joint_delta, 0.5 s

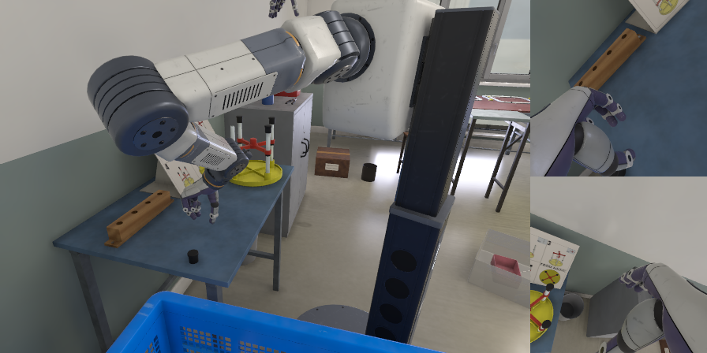R joints 120 55 -77 91 -94 98 -144, 544 -307 1373, 0 0 -100, 100 0 0, 96, tips 15 -12 123, 21 106 124, 4 106 125, -13 107 122, -28 104 102. L joints 53 75 -107 132 2 -62 101, 359 299 834, -1 1 -100, -99 -17 0, 40, tips 15 -19 125, 24 -74 125, 6 -75 125, -10 -40 66, -21 -39 59. Torso joints 762. Base. Camera -217 753 1273, 57 -71 -41, -78 -63 1

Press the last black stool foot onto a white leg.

R500500500499500500499500 L438588486448400616568500t500500500i500500500m500499500r500500499l499499500 B500500500
